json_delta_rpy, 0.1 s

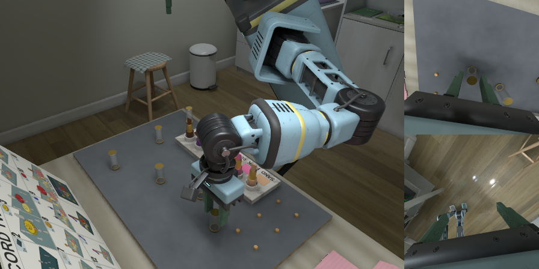R 438 -345 246, 0 0 -100, 0 -100 0, 110. L 323 667 66, -1 -1 -100, 57 -82 0, 38. Base. Camera 384 1123 614, -5 -81 -59, -100 6 0

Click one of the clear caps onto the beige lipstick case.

{"left": {"position": {"x": 0.4, "y": -0.5, "z": -2.8}}}
